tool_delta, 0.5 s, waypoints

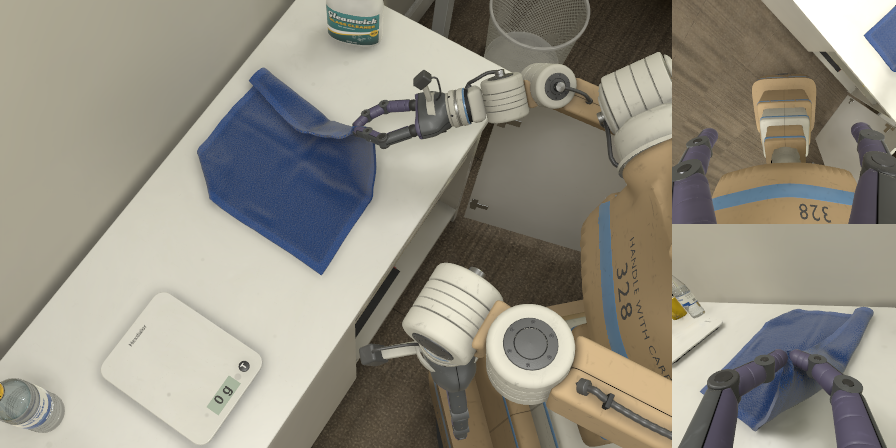R 10 1144 620, -95 32 -5, 6 31 95, 0, tips 0 -5 145, 0 12 147. L 96 885 176, 7 100 1, -20 0 98, 126, tips 0 75 146, 0 -74 147. Camera 1996, -3 93 37, 100 3 0

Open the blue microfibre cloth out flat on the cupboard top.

R442556451502491517499t500529479i500453464 L500500500500500500500
